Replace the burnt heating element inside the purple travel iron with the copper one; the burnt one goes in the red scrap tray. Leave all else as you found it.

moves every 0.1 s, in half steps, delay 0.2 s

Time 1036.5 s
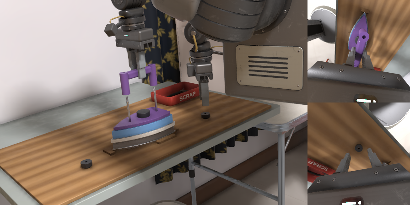C519 R528600537500600500501500400052e554493578 L482569510500600500435500576020e459478457

L500512500
hold
hold
hold
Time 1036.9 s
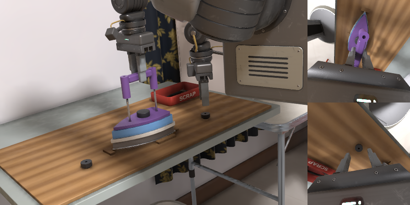C519 R528600537500600500501500400052e554493578 L482571510500600500435500576020e458480457

L500502498
L500508498
L500512500
L500512500
L500512500
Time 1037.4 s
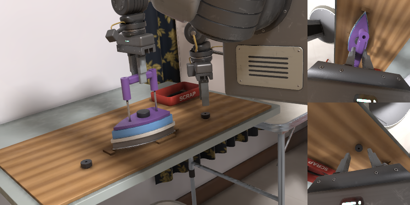C519 R528600537500600500501500400052e554493578 L482572510500600500435500576020e458480458

L500510498
L500506500
L500502500
hold
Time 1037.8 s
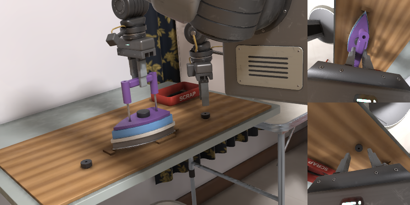C519 R528600537500600500501500400052e554493578 L482574510500600500435500576020e458482458

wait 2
R502518500500500500488 L500514500
R502538498 L500528500
R502552498e494558509 L500540500
R500554500e500566512 L500542500
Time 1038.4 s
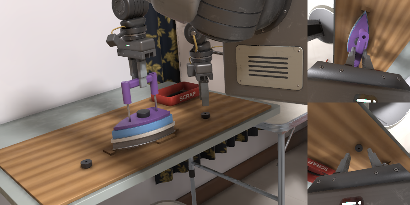C519 R528602537500600500501500400052e553496578 L482576510500600500435500576020e457484459

R500544500e500558508 L500542500
R500528500 L500538500
R500512500 L500528498
L500520498
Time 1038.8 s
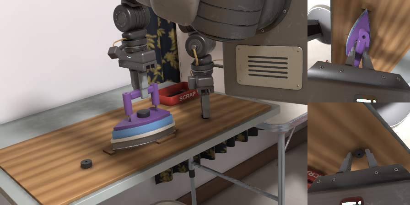C519 R528611537500600500501500400040e553506580 L482584510500600500435500576020e457489461

R500500498 L500510500
hold
hold
hold
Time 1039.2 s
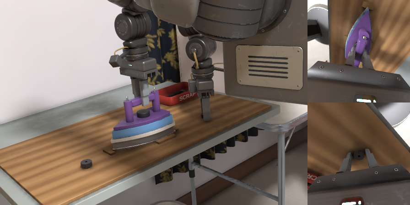C519 R528612537500600500501500400040e553507580 L482588510500600500435500576020e456491461

R500500500500500500460 L500502500500500500522
hold
hold
hold
hold
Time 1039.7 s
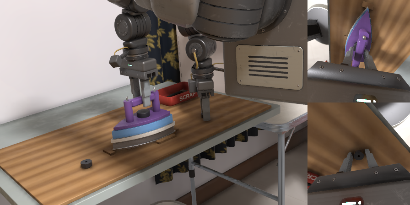C519 R528612537500600500501500400028e553507580 L482588510500600500435500576042e456491461

hold
L500488498
L500470498
R500488500 L497444495500492500500
R500468500500498500500 L490422490500480500500e501444476
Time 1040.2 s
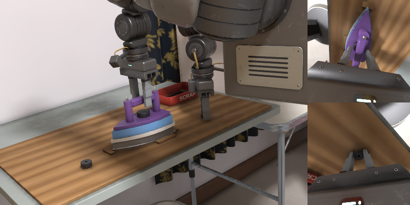C519 R528612537500600500501500400028e553507580 L482587510500600500435500576042e456490461

R489442494500484500500 L476426475500454500500e487450461
R472420484500460500500 L459458457500422500500e469478449
R452408474500434500500 L444486442500398500500e455504440
R437406469500414500500 L437500437500390500500e459496437
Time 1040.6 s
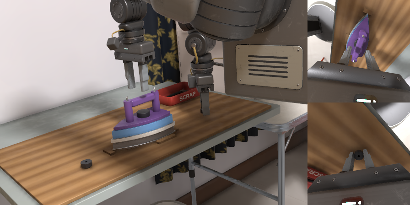C519 R527605536500600500507500400028e553498578 L479573507500600500421500561042e454481453

R429406466500402500500 L439502437500386500500e462492434
R432408464500400500500 L442504440500388500500
R432414464500398500500 L444516440500388500500
R426422463500392500500e468434435 L440536440500388500500
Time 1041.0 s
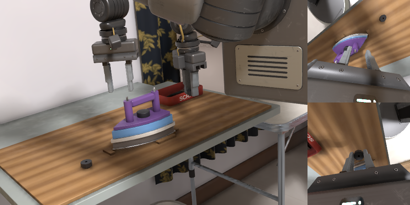C519 R515586530500600500562500421028e547483569 L467573495500600500400500491042e446481440

R420436462500388500500 L440560440500388500500
R420454462500388500500 L444578442500394500500
R433472467500402500500 L447584447500400500500
R452482476500426502500 L450582452500406500500e476564457
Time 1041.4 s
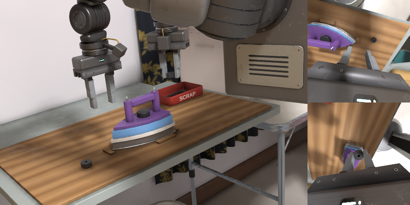C519 R500572523500600500598500483028e541472556 L456581483500600500434500425042e437492428

R470490486500454502500 L457572457500418500500
R487496493500478502500 L470556466500438500500
L482532478500462502500
L492514490500482502500
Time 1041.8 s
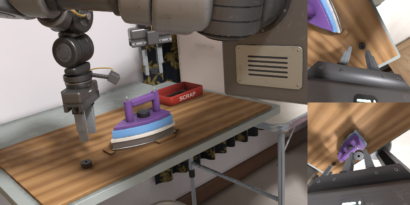C519 R491569518500600500596500528028e537470550 L447597474500600500489500401042e433503419

hold
hold
hold
L500500500
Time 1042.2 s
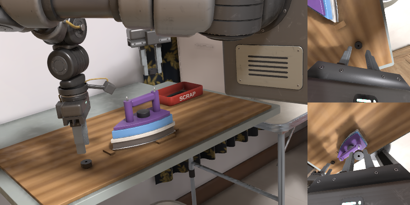C519 R491569518500600500596500529028e537470550 L445600472500600500501500400042e433505418

hold
hold
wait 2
R500516500
R500532502
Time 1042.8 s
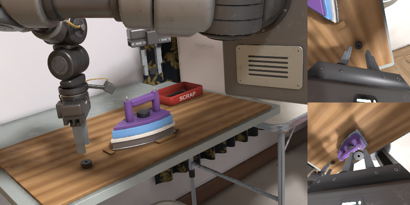C519 R491569518500600500596500529028e537470550 L445600472500600500501500400042e433505418

R500540502
R500536502
R500528500
R500518500
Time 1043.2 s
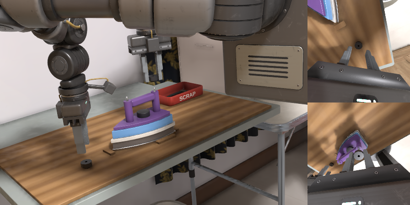C519 R491575518500600500596500529028e535475551 L445600472500600500501500400042e433505418

R500512500
R500510500
hold
R500504500
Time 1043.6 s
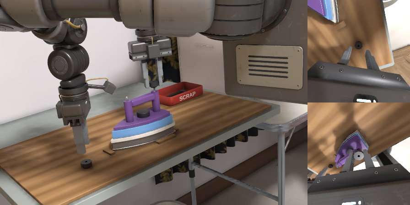C519 R491578518500600500596500529028e534477551 L445600472500600500501500400042e433505418

hold
hold
hold
R500504500 L500518500
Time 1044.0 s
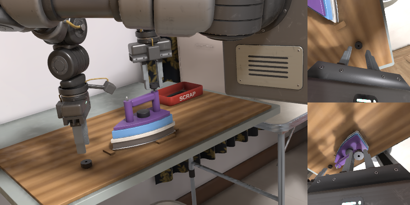C519 R491579518500600500596500529028e534477551 L445600472500600500501500400042e433505418

R502510500500502500500 L502536502
R500510500500518500500 L502554500
R500504500500538500500 L500554502
R500502500500574500500 L500544500
R500502500500604500500e498516508 L500528500
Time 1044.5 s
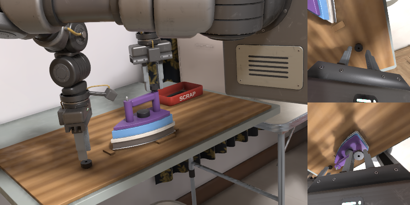C519 R491580518500600500598500522028e533479552 L445607472500600500501500400042e432511420

R500502500500620500500 L500512500
R500502500500626500500
R498502500500626500500
R498502500500626500500
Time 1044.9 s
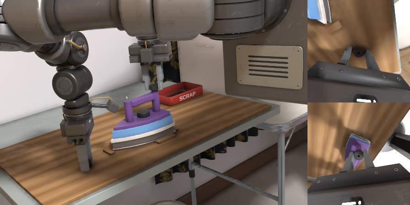C519 R491580518500600500589500455028e533482554 L445612472500600500501500400042e433514420

R498502500500626500500 L500500500
R498502502500626500500
R498502502500626500500e499516506
R498502502500626500500e500498500
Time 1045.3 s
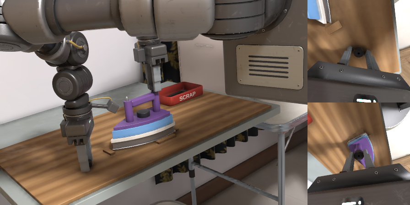C519 R491580518500600500525500403028e533488556 L445612472500600500501500400042e433514420

R498502502500626500500
R498502502500626500500e500504502
R498502502500624500500e500500500
R498502502500626500500
